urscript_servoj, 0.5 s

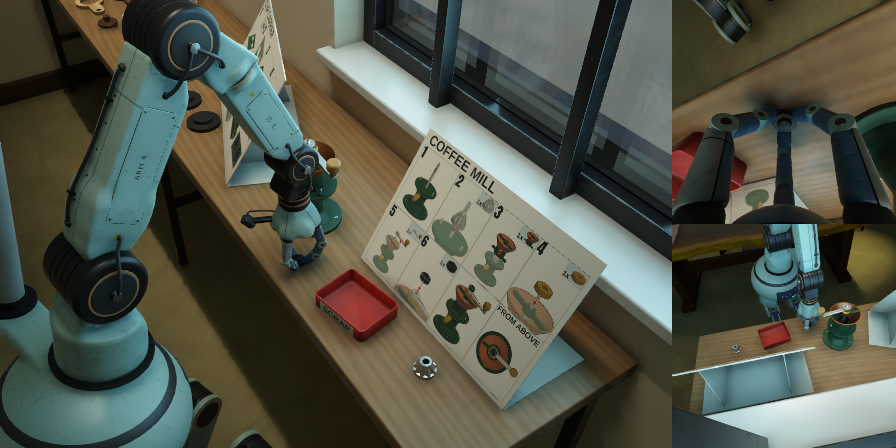R joints 6 15 129 2 25 -28, 341 -40 14, 0 -1 -100, 93 36 0, 21, tips 0 -18 146, 16 10 146, -16 10 146. Torso joints 155. Camera -314 -752 988, 54 50 -67, 68 -74 -1
servoj([0.1036, 0.2570, 2.2447, 0.0327, 0.4412, -0.4957])
rq_move(217)
set_thumb([0.000, -0.018, 0.146])
set_index([0.016, 0.010, 0.146])
set_middle([-0.016, 0.010, 0.146])
set_torso([0.155])

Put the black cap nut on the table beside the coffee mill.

servoj([0.1042, 0.2616, 2.2461, 0.0384, 0.4320, -0.5036])
rq_move(180)
set_thumb([0.000, -0.032, 0.146])
set_index([0.027, 0.015, 0.146])
set_middle([-0.027, 0.015, 0.146])
